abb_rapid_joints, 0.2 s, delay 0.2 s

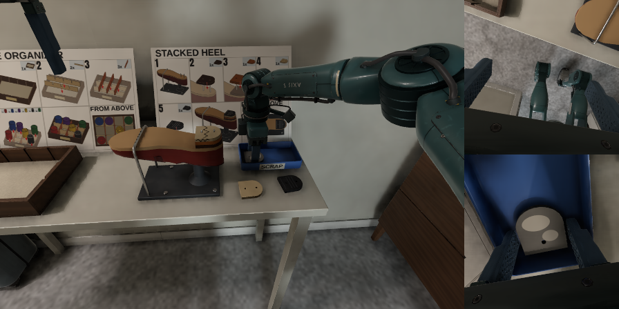R joints 104 18 -124 58 -62 74 -51, 597 -172 18, -1 0 -100, -99 12 1, 57. L joints 144 30 -126 72 -47 101 -148, 481 227 318, 0 0 -100, 0 -100 0, 110. Torso joints 263. Base. Camera 114 -16 404, 78 -15 -61, -19 -98 0
T_ROB_R: MoveAbsJ [104.3,18.3,-123.8,58.3,-61.8,74.1,-51.3], vmax, fine, tool0;
T_ROB_R: g_MoveTo 56.7;
T_ROB_L: MoveAbsJ [143.6,29.5,-126.1,71.7,-46.6,101.1,-148.4], vmax, fine, tool0;
T_ROB_L: g_MoveTo 110.0;
Set_torso [262.7];
Set_base [0.0,0.0,0.0];

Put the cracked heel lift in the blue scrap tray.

T_ROB_R: MoveAbsJ [107.5,18.5,-122.4,58.1,-61.0,77.9,-51.5], vmax, fine, tool0;
T_ROB_R: g_MoveTo 69.7;
Set_base [-0.2,-0.1,0.0];
